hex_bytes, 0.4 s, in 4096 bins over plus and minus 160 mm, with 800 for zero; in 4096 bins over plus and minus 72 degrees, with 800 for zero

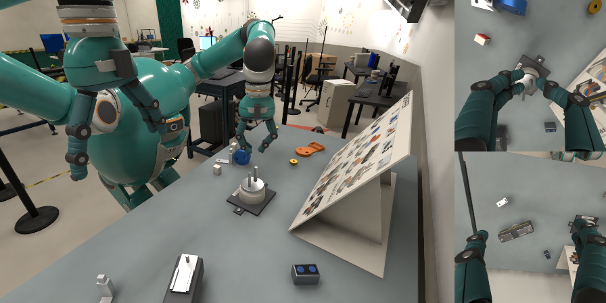R -160 158 304, 0 100 0, 43 0 90, 126, tips 0 -75 146, 12 74 147, -12 74 147. L 72 299 542, 1 100 0, 99 -1 -11, 16, tips 0 17 145, 12 -17 146, -12 -16 147. Base. Camera 433, -1 50 87, 100 2 0

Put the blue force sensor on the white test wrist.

800800800800800800000800800800800800800800800800A0E71B8577FE7F9C14B068008157FD8007EF7FE8007EF7FE800800800
